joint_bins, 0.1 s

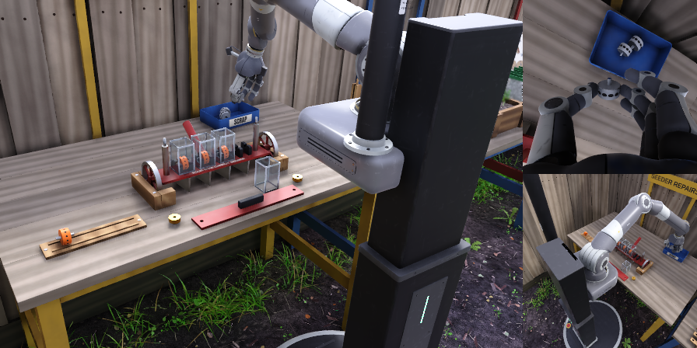R joints -15 66 -41 72 52 53 1, 823 -70 148, 34 9 -94, 48 -87 9, 34, tips 0 -31 176, 30 33 178, 0 26 178, -30 33 178. Torso joints 898. Base. Camera -634 756 719, 74 -48 -47, -52 -85 4

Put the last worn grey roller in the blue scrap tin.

132 139 124 112 131 125 146 32 128 128 128 128 128 128 128 128 128 128 128 128 128 128 128 128
